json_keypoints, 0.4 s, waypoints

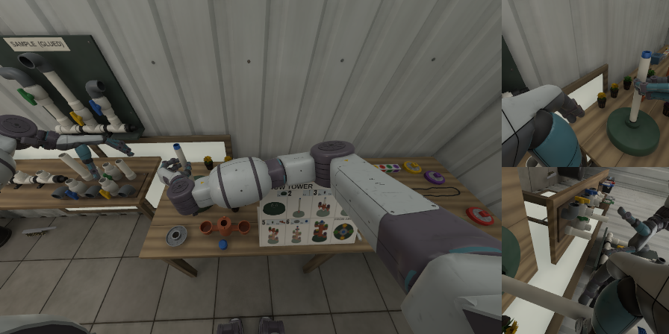R 617 267 259, 93 -13 -33, 14 99 0, 19, tips 21 38 153, 31 77 154, 6 78 154. L 613 539 282, -21 -37 -90, -87 50 0, 119, tips 22 14 152, 30 -130 154, 6 -130 154. Base. Camera 132 -3 785, 66 -2 -75, -4 -100 0
{"right": {"points": [504.9, 283.3, 299.3, 614.2, 247.8, 259.5, 619.8, 286.5, 259.5], "thumb": [21.1, 37.9, 152.6], "index": [30.5, 76.8, 153.6], "middle": [5.9, 78.2, 153.7]}, "left": {"points": [638.5, 583.5, 390.8, 552.6, 574.1, 282.3, 672.9, 504.5, 282.1], "thumb": [21.5, 13.7, 151.9], "index": [29.9, -129.7, 153.6], "middle": [5.8, -130.2, 154.5]}, "base": [0.0, 0.0, 0.000]}

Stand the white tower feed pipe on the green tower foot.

{"right": {"points": [516.7, 319.2, 299.0, 613.4, 259.0, 259.5, 624.1, 281.0, 259.6], "thumb": [23.2, 63.8, 143.7], "index": [29.9, 61.9, 148.5], "middle": [6.3, 69.1, 150.0]}, "left": {"points": [639.1, 583.8, 390.5, 553.2, 574.3, 282.0, 673.6, 504.7, 281.9]}, "base": [-0.1, -0.1, 0.000]}
